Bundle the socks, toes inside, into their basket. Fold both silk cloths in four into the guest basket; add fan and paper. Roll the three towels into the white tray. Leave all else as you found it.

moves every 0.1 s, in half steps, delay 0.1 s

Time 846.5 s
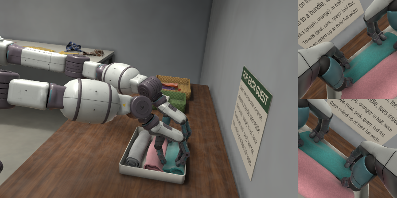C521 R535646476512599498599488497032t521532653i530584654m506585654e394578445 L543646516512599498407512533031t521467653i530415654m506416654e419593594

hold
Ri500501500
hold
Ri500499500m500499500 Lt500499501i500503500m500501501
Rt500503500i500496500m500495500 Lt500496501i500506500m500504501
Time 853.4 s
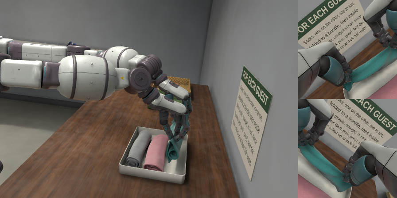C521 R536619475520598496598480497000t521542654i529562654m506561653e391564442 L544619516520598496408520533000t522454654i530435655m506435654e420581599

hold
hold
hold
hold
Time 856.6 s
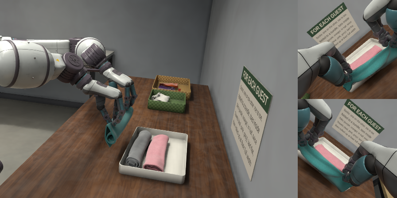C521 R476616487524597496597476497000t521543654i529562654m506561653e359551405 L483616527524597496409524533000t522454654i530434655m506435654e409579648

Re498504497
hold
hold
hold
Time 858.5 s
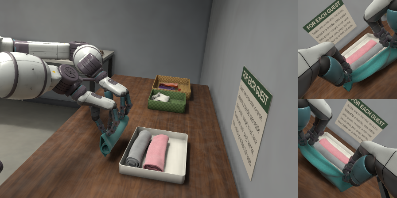C521 R474626487524597496597476498000t521543654i529562654m506561653e360555405 L481626528523597496409523533000t522454654i530434655m506435654e409585650

R480530503 L481530505500500497500e494510512
R476526505500500497500e494510492 L476528505
R474526505 L475526504
R475526504 L476526505499500498500
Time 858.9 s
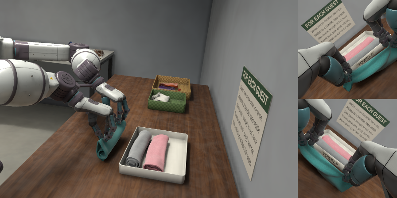C521 R470633488525597496597475497000t521543654i529562654m506561653e359559403 L477633529525597496409525533000t522454654i530434655m506435654e407589652

R475528504 L475526504
R475526504499500498500 L475526507
R472522506 L471522505
R471520505e494508492 L471520505
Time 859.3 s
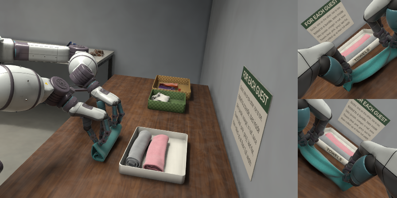C521 R465637489525597495597475497000t521543654i529562654m506561653e358562402 L473638529525597495409526533000t522454654i530434655m506435654e406591654

R471520505e494506495 L471518505
R471518505e495502496 L472518506
R469524506e495512494 L470526507e496516511
R476510505500500503500e492504493 L475512507501500502500e494498509
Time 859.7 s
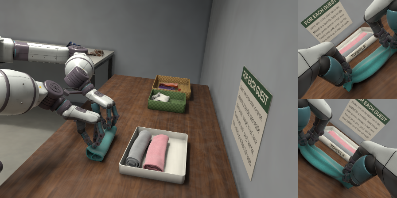C521 R458642490526597495597474498000t521543654i529562654m506561653e357564400 L466643531525597495409526533000t522454654i530434655m506435654e405595656

R474510505501500504500e494502495 L474508505501500504500e495496506
R472512503502500506500e494502495 L471512505502500506500e496504505
R472510503502500506500e494500495 L474510505502500506500e498502501
R474510505499500506500 L475510504502500506500e498500504
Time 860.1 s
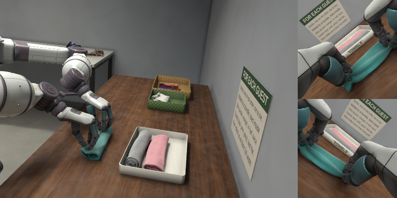C521 R453644491523597496597477497000t521543654i529562654m506561653e355565399 L461645532523597496409523533000t522454654i530435655m506436654e404594658

R475508504499500506500 L475510504e498498504
R485506504 L485506504500500503500e496502505
L494502502e498500501
L500500500501500502500
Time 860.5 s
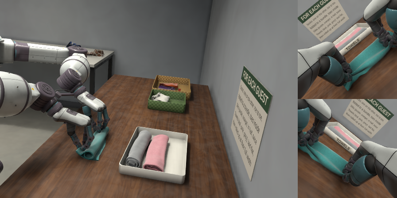C521 R449646492520598496598479497000t521543654i529562654m506561653e355565399 L456646533521598496408521533000t522454654i530435655m506436653e403595658

R500500500
hold
Rt502518495 Li499512496
R500498500502502506500t501510497i500504501m500506501 L500498500500498507500t501493497i500504498m500496500
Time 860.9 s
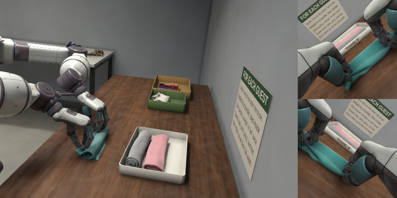C521 R449646492520598496598480497000t521543654i529562654m506561653e355565399 L457646532520598497408520533000t522454654i530435655m506436653e403594658

R502496499504502515500t501495499i501515502m500514501 L501496502501496514500t500508500i500487501m500485501
R503492498503502518500t501484499i500526500m500527501 L503492500502496516500t500519500i500477499m500480501
R503490498504502515500t501481500i500524500 L504490499504500515500t500522500i499476499m500484500
R504490499501500512500t500486500i500518499m500516500 L504490499503500513500t500515500m500486500
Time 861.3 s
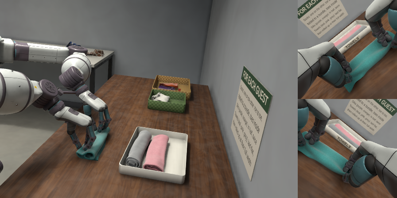C521 R449645492513599498599487496014t522539653i530573656m506575654e356563399 L456646533513599498406513531015t521460653i530425656m506424654e404593657

R504488499501500512500i500507499m500506500 L503490500501500512500t500506500i500494500
R506488498501500512500 L504488502501500512500t500501500
R503486498503500510500 L506486501503500510500
R505488496503500510500 L506486501502500509500
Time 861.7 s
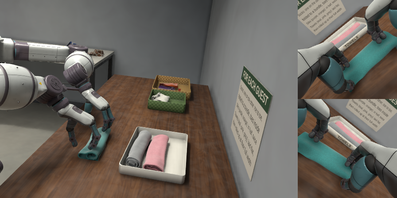C521 R449643491503600499600497495044t522525653i530590654m506590654e356560401 L457643533503600499405503532045t521475653i530410655m506410654e406590655

R505486496502500509500e502484506 L504486499502500509500
R506488498500500510500e503482508 L506486501500500510500e504482495
R504486499502500509500e503484508 L506486501501500512500e506482491
R506488498502500509500 L506488501
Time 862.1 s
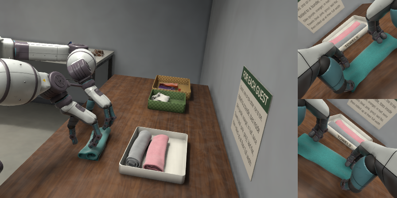C521 R450640491497600500600503496045t522525653i530590654m506590654e357556402 L458640533497600500405497532045t521475653i530410655m506410654e406587654

R505488496502500506500 L506490501502500506500
R505488496501500504500 L507488500501500504500
R505488496501500504500 L507486500501500504500
R506488498501500504500 L506488501501500504500
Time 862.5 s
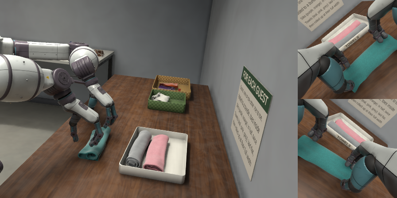C521 R451638490493600502600507496045t522525653i530590654m506590654e357555402 L459638533493600501405493532045t521475653i530410655m506410654e407586653

R506488498501500504500 L507490502501500504500
L503494500
R502498499
hold
